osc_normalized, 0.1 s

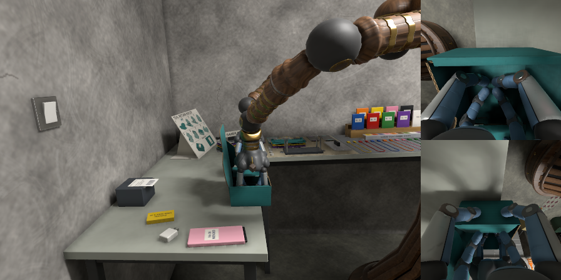R 692 -80 870, 0 43 -90, -71 64 30, 70, tips 0 -45 179, 45 -1 178, 0 45 179, -45 1 179. L 692 44 812, 3 -3 -100, 70 71 0, 14, tips 0 16 172, 17 -1 172, -1 -18 172, -19 -1 173. Base. Camera 702 991 1236, 14 -97 -21, -99 -12 -8

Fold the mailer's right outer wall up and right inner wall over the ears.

[0.000, 0.005, -0.039, -0.123, -0.004, 0.001, 0.29, 0.000, 0.000, 0.000, 0.000, 0.000, 0.000, 0.000, 0.000, 0.000, 0.000, 0.000, 0.000, 0.000, 0.000, 0.000, 0.000, 0.000, 0.000, 0.64, 0.000, 0.000, 0.000, 0.000, 0.000, 0.000, 0.000, 0.000, 0.000, 0.000, 0.000, 0.000, 0.000, 0.000, 0.000]
